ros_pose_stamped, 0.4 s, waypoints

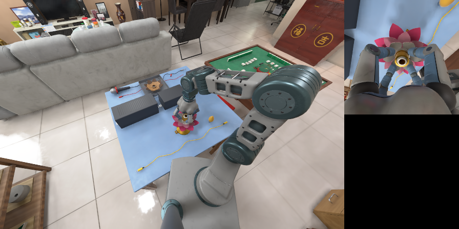R 397 145 168, 0 0 -100, -93 -36 0, 51, tips 0 -35 157, 35 0 157, 0 35 157, -34 0 158. Base. Head 8 56. Camera 10 173 746, 55 8 -83, 14 -99 0
pose: {position: {x: 0.3967, y: 0.1448, z: 0.1678}, orientation: {x: 0.823, y: -0.567, z: 0.000, w: 0.001}}
gripper: {position: 0.0511}
thumb: {thumb_x: 0.0000, thumb_y: -0.0352, thumb_z: 0.1574}
index: {index_x: 0.0349, index_y: 0.0000, index_z: 0.1570}
middle: {middle_x: 0.0000, middle_y: 0.0348, middle_z: 0.1572}
ring: {ring_x: -0.0345, ring_y: 0.0000, ring_z: 0.1575}
base: {forward: 0.0000, left: 0.0000, turn_left: 0.000}
head: {pan: 0.138, tilt: 0.977}

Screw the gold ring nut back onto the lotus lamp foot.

pose: {position: {x: 0.3967, y: 0.1447, z: 0.1679}, orientation: {x: 0.833, y: -0.553, z: 0.000, w: 0.001}}
gripper: {position: 0.0196}
thumb: {thumb_x: 0.0000, thumb_y: -0.0208, thumb_z: 0.1576}
index: {index_x: 0.0221, index_y: 0.0000, index_z: 0.1570}
middle: {middle_x: 0.0000, middle_y: 0.0210, middle_z: 0.1573}
ring: {ring_x: -0.0196, ring_y: 0.0000, ring_z: 0.1577}
base: {forward: 0.0000, left: 0.0000, turn_left: -0.001}
head: {pan: 0.136, tilt: 0.975}
